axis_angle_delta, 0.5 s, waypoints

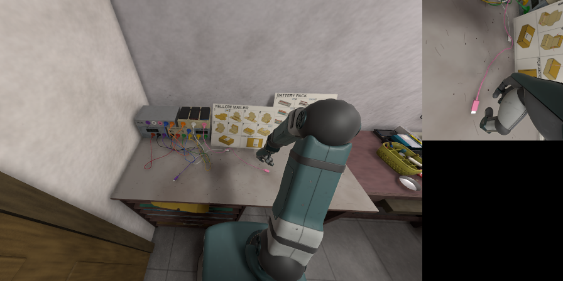R 491 -130 58, -20 -48 -85, 71 53 -47, 15, tips 18 26 106, 17 68 108, 7 44 74. Base. Camera 19 176 757, 68 3 -74, 4 -100 0

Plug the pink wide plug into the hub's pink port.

position: -1.1 -1.4 -1.7; rotation: 0.19 -0.50 -0.85 38.4; gripper: 1.5; thumb: 0.0 0.0 0.0; index: 0.0 0.0 0.0; middle: 0.0 0.0 0.0
base: 0.0 0.0 0.0
